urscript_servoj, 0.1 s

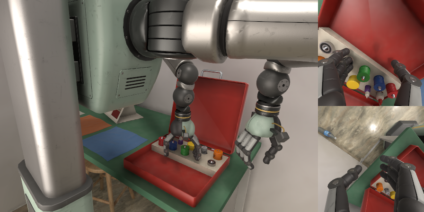R joints 88 78 -98 136 -84 -7 7, 339 -349 151, 0 0 -100, -77 64 0, 44, tips 0 -31 145, 23 30 146, 0 30 147, -23 30 146. L joints 89 -8 -114 107 -67 -10 155, 318 -86 64, 3 -2 -100, -65 76 -3, 97, tips 0 60 145, 23 -58 147, 0 -55 148, -23 -53 148. Torso joints 769. Base. Camera -240 -490 481, 69 66 -31, 70 -72 2
servoj([1.5403, 1.3693, -1.7024, 2.3700, -1.4654, -0.1234, 0.1222]) # right
rq_move(167) # right
set_thumb([0.000, -0.031, 0.145]) # right
set_index([0.023, 0.030, 0.146]) # right
set_middle([0.000, 0.030, 0.147]) # right
set_ring([-0.023, 0.030, 0.146]) # right
servoj([1.5600, -0.1404, -1.9959, 1.8751, -1.1607, -0.1680, 2.7015]) # left
rq_move(60) # left
set_thumb([0.000, 0.060, 0.145]) # left
set_index([0.023, -0.058, 0.147]) # left
set_middle([0.000, -0.055, 0.148]) # left
set_ring([-0.023, -0.053, 0.148]) # left
set_torso([0.769])
set_base([0.000, 0.000, 0.0000])

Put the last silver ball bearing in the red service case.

servoj([1.5415, 1.3694, -1.7016, 2.3719, -1.4667, -0.1225, 0.1240]) # right
set_index([0.023, 0.030, 0.147]) # right
set_ring([-0.023, 0.030, 0.147]) # right
servoj([1.5612, -0.1501, -1.9866, 1.8382, -1.1763, -0.1126, 2.6813]) # left
rq_move(71) # left
set_index([0.023, -0.059, 0.147]) # left
set_middle([0.000, -0.049, 0.149]) # left
set_base([0.000, 0.000, -0.0002])
